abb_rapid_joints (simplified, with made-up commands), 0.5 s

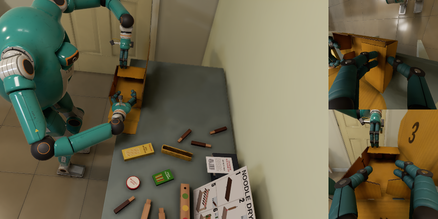R joints 33 54 -32 98 137 -53 -1, 429 -99 934, 5 99 -15, 99 -4 10, 49, tips 0 -33 145, 12 34 147, -12 31 147. L joints 60 63 -47 118 93 -71 -30, 396 109 931, -1 -50 -87, 2 87 -50, 20, tips 0 18 144, 12 -20 145, -12 -19 145. Torso joints 473. Base. Camera 556 -1010 1956, 5 63 -77, 99 3 10
T_ROB_R: MoveAbsJ [32.6,54.1,-31.7,98.3,137.2,-52.9,-1.1], v10, fine, tool0;
T_ROB_R: g_MoveTo 48.9;
T_ROB_R: Set_thumb [0.0,-33.0,145.2];
T_ROB_R: Set_index [11.5,34.5,146.7];
T_ROB_R: Set_middle [-11.5,31.4,146.6];
T_ROB_L: MoveAbsJ [60.3,63.2,-46.9,118.2,93.3,-70.7,-29.8], v10, fine, tool0;
T_ROB_L: g_MoveTo 19.9;
T_ROB_L: Set_thumb [0.0,17.6,143.6];
T_ROB_L: Set_index [11.5,-19.6,145.5];
T_ROB_L: Set_middle [-11.5,-19.1,145.0];
Set_torso [473.2];
Set_base [0.0,0.0,0.0];

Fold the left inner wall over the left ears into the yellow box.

T_ROB_R: MoveAbsJ [32.0,53.4,-31.9,97.1,137.1,-53.4,-1.8], v30, fine, tool0;
T_ROB_R: g_MoveTo 53.8;
T_ROB_R: Set_thumb [0.0,-36.2,145.6];
T_ROB_R: Set_index [11.5,33.9,146.9];
T_ROB_R: Set_middle [-11.5,34.1,147.1];
T_ROB_L: MoveAbsJ [72.7,54.9,-57.0,116.8,84.3,-86.2,-17.2], v100, fine, tool0;
T_ROB_L: g_MoveTo 28.3;
T_ROB_L: Set_thumb [0.0,24.0,145.0];
T_ROB_L: Set_index [11.5,-23.9,146.2];
T_ROB_L: Set_middle [-11.5,-24.3,146.6];
Set_torso [471.9];
Set_base [0.0,0.1,0.0];
